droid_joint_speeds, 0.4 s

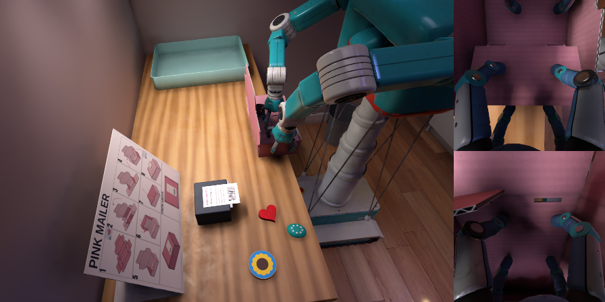R joints 51 29 -74 97 58 -77 -58, 369 -77 19, -1 10 -100, -70 71 7, 80, tips 0 -47 123, 47 0 123, 0 47 123, -47 0 123. L joints 96 32 -127 105 -95 19 -43, 381 88 62, 1 -30 -95, -70 -68 21, 73, tips 0 47 123, 50 0 123, 0 -40 123, -39 0 123. Torso joints 492. Base. Camera 605 751 795, -2 -66 -75, -99 9 -6

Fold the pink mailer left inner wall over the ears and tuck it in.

[0.00, 0.00, 0.00, 0.00, 0.00, 0.00, 0.00, 0.36, 0.000, 0.000, 0.000, 0.000, 0.000, 0.000, 0.000, 0.000, 0.000, 0.000, 0.000, 0.000, 0.03, -0.17, 0.01, -0.10, 0.06, 0.19, 0.07, 0.53, 0.000, -0.013, 0.000, -0.006, 0.000, 0.000, 0.000, 0.014, 0.000, 0.014, 0.000, 0.000, 0.000, 0.000, 0.000, 0.000]
